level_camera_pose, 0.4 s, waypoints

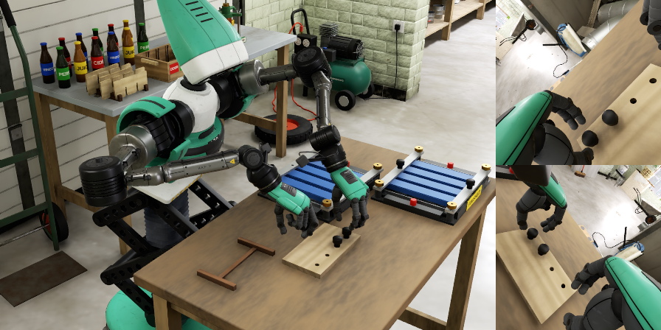R 108 833 1293, 1 100 1, 98 0 -19, 35, tips 15 22 125, 24 72 125, 7 71 125, -10 40 66, -21 39 60. L 252 876 1403, 0 100 0, -66 0 75, 34, tips 15 -22 124, 24 -71 125, 6 -71 126, -10 -40 66, -21 -39 59. Base. Camera 940, 0 45 89, 100 0 0
R527708573501600501598500481035t500500500i500500500m500500500r500500500l500500500 L563719601500600500434500575034t500500500i500500500m500500500r500500500l500500500 B500500500

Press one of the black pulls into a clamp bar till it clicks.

R527708573501600501598499481035r500500499 L563720601500600500434500575035t501500500
